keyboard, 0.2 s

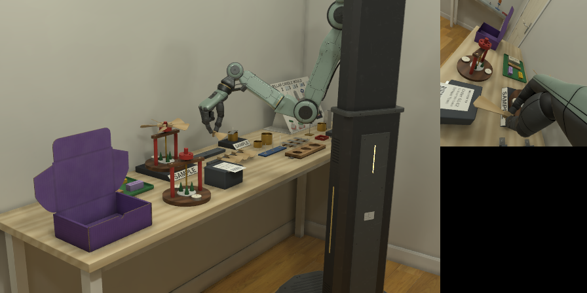R -28 539 2202, 4 100 0, -90 4 -43, 0, tips 19 43 148, 22 68 150, 8 54 76, -14 52 67. Base. Camera 735, 0 27 96, 100 0 0

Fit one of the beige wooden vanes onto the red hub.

> d1 r9 s47 e7
